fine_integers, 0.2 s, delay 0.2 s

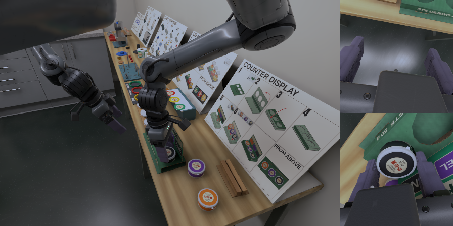R 256 -76 51, 6 -16 -98, 94 33 0, 57. L 253 143 86, 41 -29 -87, -58 -81 0, 94. Base. Camera -124 -360 558, 66 47 -59, 57 -82 -1
25552,-7598,5113,17324,24444,-1517,5704,25329,14295,8563,27529,-8855,7360,9400,0,0,0

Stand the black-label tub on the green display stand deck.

25553,-7597,4113,17433,24371,-1526,7204,25338,14298,8572,27525,-8853,7360,9400,-3,12,0
